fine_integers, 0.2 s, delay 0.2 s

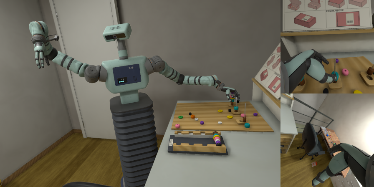R 338 -421 514, 0 0 -100, 100 0 0, 81, tips 13 -10 103, 18 89 104, 3 90 105. L 289 680 102, 66 -10 -74, -17 -99 -2, 25, tips 12 -14 105, 13 -64 105, 6 -37 62. Base. Camera 1279 -111 565, -95 15 -29, 19 97 -13
33752,-42095,51354,22212,22197,47,8060,1263,-1036,10330,1783,8899,10428,339,8962,10528,28883,68045,10235,28822,-2504,11125,2451,1237,-1360,10460,1262,-6448,10497,551,-3695,6211,0,0,0

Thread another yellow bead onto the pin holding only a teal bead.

33760,-42091,51356,22216,22202,56,8060,1258,-1031,10331,1784,8896,10429,337,8961,10529,27606,65201,13249,29217,-4019,9591,2504,1221,-1366,10463,1265,-6405,10498,553,-3696,6222,-7,0,0
